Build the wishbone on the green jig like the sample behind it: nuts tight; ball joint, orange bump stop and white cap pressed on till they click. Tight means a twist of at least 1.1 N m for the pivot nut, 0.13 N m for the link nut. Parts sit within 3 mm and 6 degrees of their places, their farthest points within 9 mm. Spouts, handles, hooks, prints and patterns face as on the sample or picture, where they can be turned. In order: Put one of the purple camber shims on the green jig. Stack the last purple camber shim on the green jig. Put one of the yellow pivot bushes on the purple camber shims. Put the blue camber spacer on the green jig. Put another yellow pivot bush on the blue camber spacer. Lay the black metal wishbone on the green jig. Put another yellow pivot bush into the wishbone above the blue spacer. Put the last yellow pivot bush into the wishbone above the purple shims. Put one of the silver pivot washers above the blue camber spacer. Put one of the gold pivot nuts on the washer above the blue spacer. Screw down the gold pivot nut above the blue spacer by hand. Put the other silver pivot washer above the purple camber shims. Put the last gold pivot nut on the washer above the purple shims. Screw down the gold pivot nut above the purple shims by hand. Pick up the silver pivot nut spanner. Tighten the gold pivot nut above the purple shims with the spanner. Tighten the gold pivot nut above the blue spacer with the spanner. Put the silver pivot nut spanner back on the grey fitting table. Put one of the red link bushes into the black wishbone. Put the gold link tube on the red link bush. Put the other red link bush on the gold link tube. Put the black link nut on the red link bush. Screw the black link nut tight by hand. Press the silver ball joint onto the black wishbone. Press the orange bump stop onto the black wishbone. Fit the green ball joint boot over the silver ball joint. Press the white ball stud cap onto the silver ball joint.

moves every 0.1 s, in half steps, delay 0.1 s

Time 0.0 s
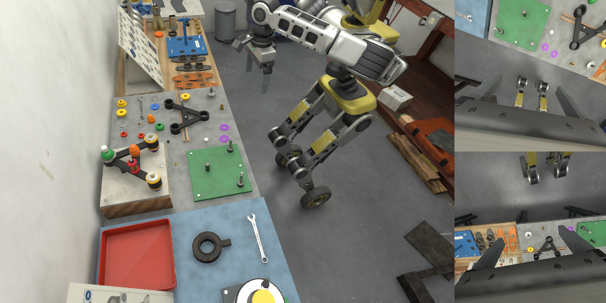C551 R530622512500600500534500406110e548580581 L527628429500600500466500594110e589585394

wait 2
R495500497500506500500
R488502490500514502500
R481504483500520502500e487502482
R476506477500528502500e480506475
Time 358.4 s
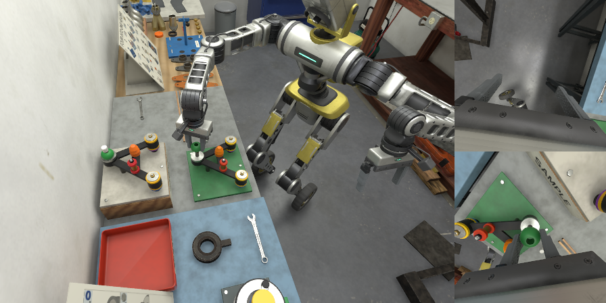C551 R477680400500600501405500530039e490626471 L614661351506597475402500478110e678631381

R500524500
R500528500
R500530500
R500530500
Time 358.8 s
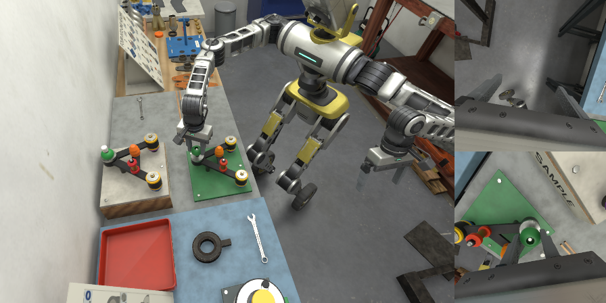C551 R477684400499600500405499530039e490628471 L615660351505597475402500478110e678631381

R500538500
R500538500
R500540500
R500540500
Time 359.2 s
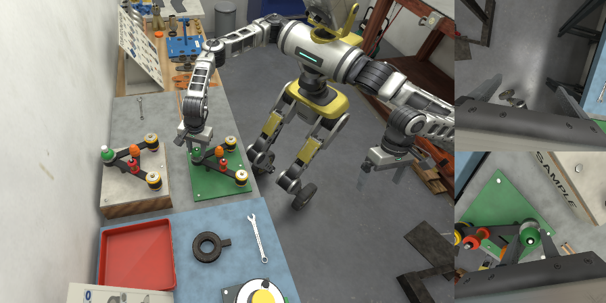C551 R477687400499600500405499530039e491629471 L615661352505597475402500478110e678631381

R500536500
hold
R500524500
R500518500
hold
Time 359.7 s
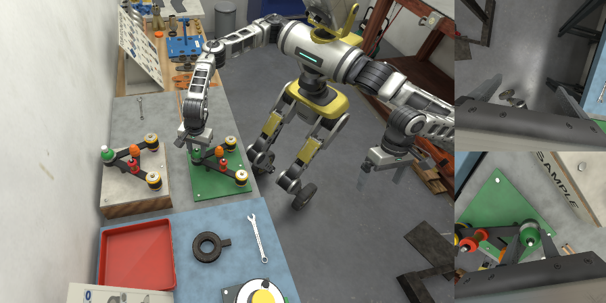C551 R477688400499600500405499530039e491630471 L615661352505597475402500478110e678631381

hold
R500522500
R500526500
R500528500
R500532500
hold
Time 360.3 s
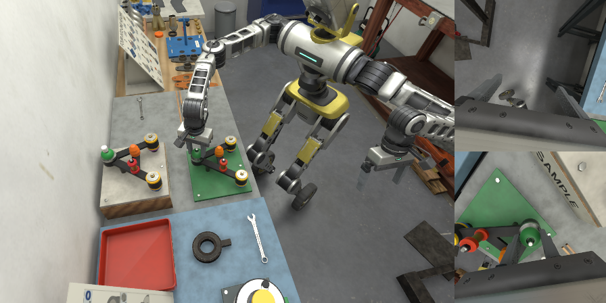C551 R477688400499600500405499530039e491630471 L615660352505597475402500478110e678631381

hold
R500522500
R500514500
hold
hold
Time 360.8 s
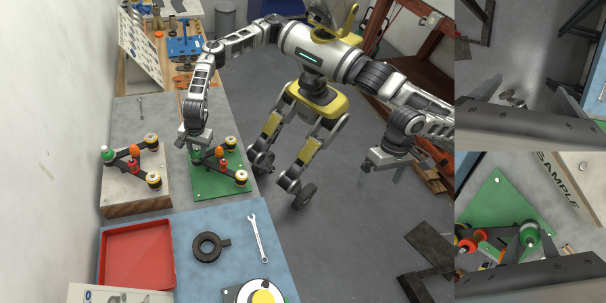C551 R477689400499600500405499530039e491630471 L615661351505597475402500478110e678631381

R500522500500500498500
R500528500500494498500
R500532500500456500500
R500532500500412500500
R500528500502392498500
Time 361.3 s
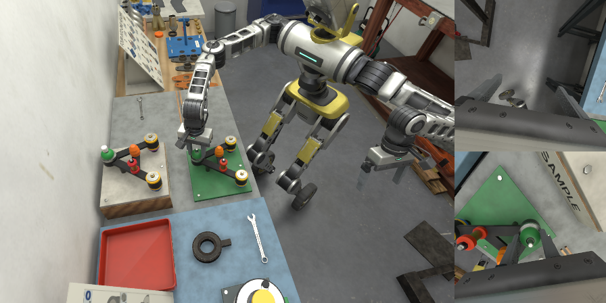C551 R477690400499600500400499508039e490631471 L615660352505597475402500478110e678631381

R500526502502390498500
R500524502500390500500
R500524500500394500500
R500524502502432500500
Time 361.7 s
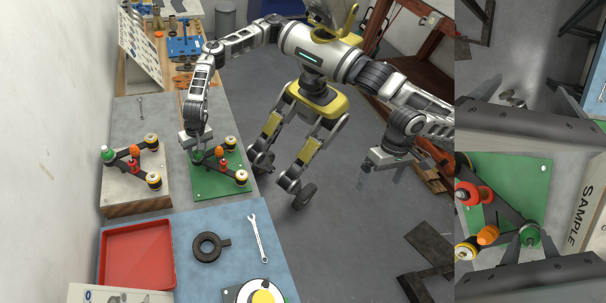C551 R478690400500600499425499434039e490631471 L615660352505597475402500478110e678631381

R500524502502474500500
hold
hold
R498512502
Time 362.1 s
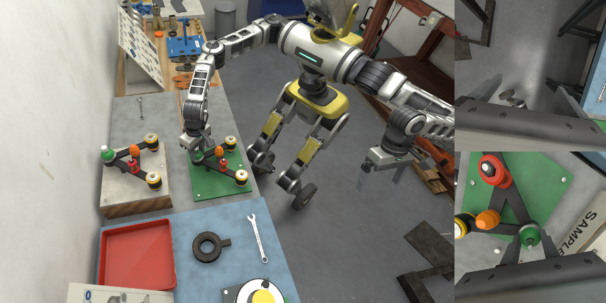C551 R478690400500600499440499420039e490631471 L615660352505597475402500478110e678631381

R498502502
R500500502
hold
hold
hold
